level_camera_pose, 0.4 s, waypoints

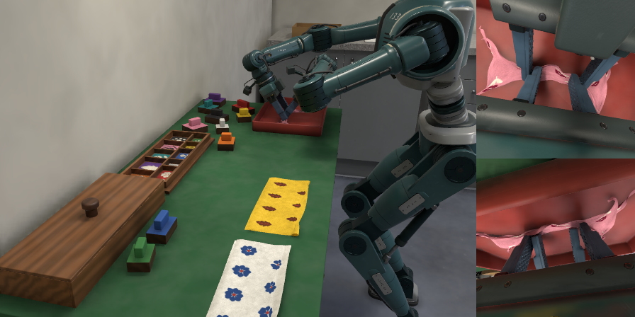R 164 468 1478, 53 84 -13, 24 0 97, 72. L 169 467 1476, -55 83 14, 25 0 97, 42. Base. Camera 490, 0 40 92, 100 0 0
R541617619553584487524500597072 L542617619445583514525500597042 B500500500

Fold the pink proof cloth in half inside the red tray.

R541622619552584486524501597071 L542622619447584514525500597042
